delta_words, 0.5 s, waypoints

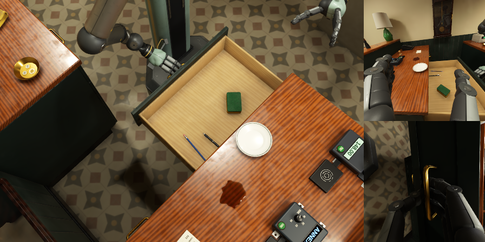R -71 1370 723, 75 58 -32, 43 -79 -44, 0, tips 0 -4 142, 23 14 150, 0 11 148, -23 2 145. L 432 997 681, -64 8 -76, -74 20 64, 126, tips 0 76 145, 23 -74 147, 0 -74 147, -23 -74 147. Camera 1420, -3 94 33, 100 3 0

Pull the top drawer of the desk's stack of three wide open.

R left 14 up 72 away 18 tipaway 5 cw 1 tipleft 2 open 17t500486501i500506498m500509499r500514500 L left 2 up 1 away 2 tipaway 0
